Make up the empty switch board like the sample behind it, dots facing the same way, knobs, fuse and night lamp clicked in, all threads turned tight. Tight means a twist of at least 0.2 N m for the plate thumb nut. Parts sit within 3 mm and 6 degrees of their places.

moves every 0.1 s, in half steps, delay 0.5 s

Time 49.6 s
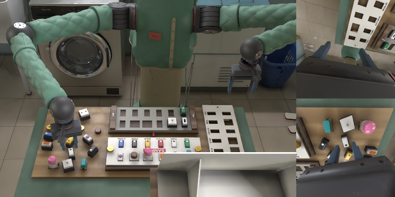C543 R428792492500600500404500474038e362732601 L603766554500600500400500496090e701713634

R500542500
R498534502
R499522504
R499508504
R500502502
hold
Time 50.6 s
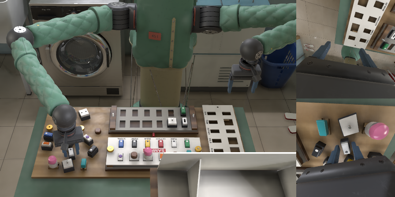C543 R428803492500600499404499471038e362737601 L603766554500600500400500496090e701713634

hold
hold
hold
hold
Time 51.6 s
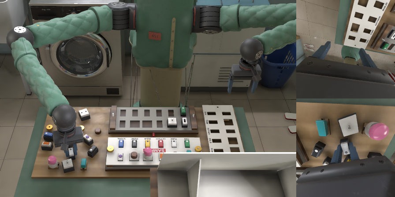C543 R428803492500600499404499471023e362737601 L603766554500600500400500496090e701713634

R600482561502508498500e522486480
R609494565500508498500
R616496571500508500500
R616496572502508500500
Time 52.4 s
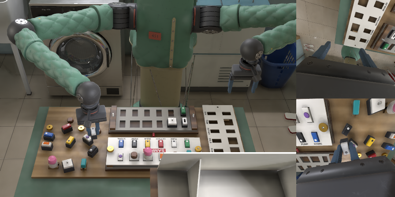C543 R453786507500600499403500477023e365727600 L603766553500600500400500496090e701713634

R614496572500510498500e564482454
R618498573500510500500e573476452
R616496571500508500500
R616498571500508498500
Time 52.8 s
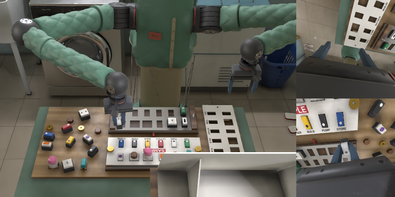C543 R478785521500600499401500483023e372723594 L603766554500600500400500496090e701713634

R609500567500508498500
R599506563500508498500e582486457
R579522551e571498461
R556540536500504498500
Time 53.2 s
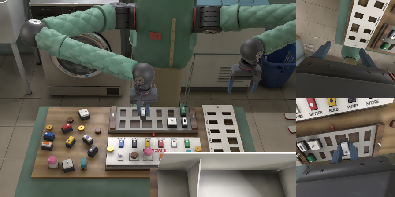C543 R502785536499600500401499490023e384718586 L603766554500600500400500496090e700713634

R527542520
R509532508
R499516504500500500500
hold
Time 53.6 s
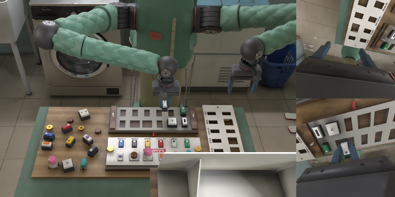C543 R525786549500600500400500495023e400714577 L603766553500600500400500496090e700713634

hold
hold
hold
hold
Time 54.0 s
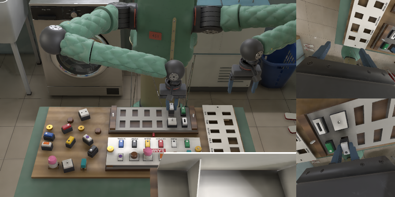C543 R530795552501600500400501497023e407716573 L603767553500600500400500496090e700712634

hold
hold
hold
hold
R498498502
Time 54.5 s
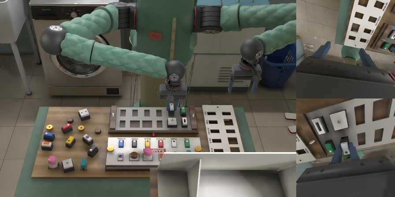C543 R530795553500600500400500496023e408717572 L603766554500600500400500496090e700713634

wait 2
R498496502
R498498502
R498504502
R498510502
R498512502
R498512502
R500512502
R499512504
R498510502
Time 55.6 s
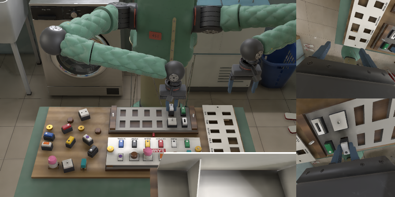C543 R530795552500600500400500496023e407717572 L603766554500600500400500496090e700712634

R498506502
hold
hold
R498498502500500500510
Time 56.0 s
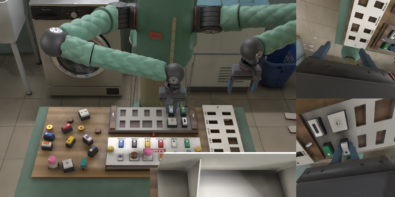C543 R530798552500600500400500496023e407719572 L603766554500600500400500496090e700712634

R498498502500500500509
hold
hold
hold
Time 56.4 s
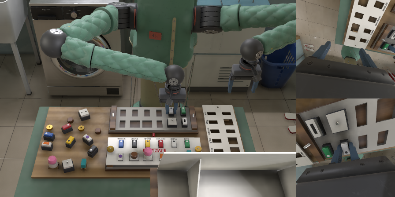C543 R530800552500600500400500497023e408720571 L603766554500600500400500496090e700712634

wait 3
R498480502
R496460501
R486444497
R469440492e476478520
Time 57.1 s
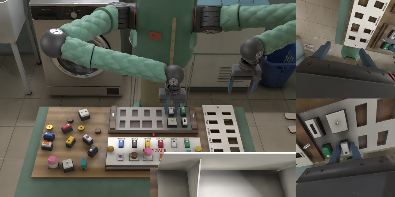C543 R530800552500600500400500497032e408720571 L603766554500600500400500496090e700713634

R441458480500502500500
R415480468
R392494460500502500500
R380496455500502500524e418522544
R375496452500504500500e419522549
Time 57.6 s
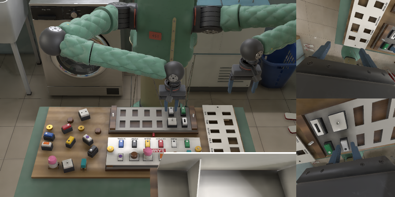C543 R530795552500600500400500496032e406717573 L603767553500600500400500496090e700713634

R377496453e423524550
R377498455500504502500e429526549
R377498455e438526547
R375498452500502500500e441524547
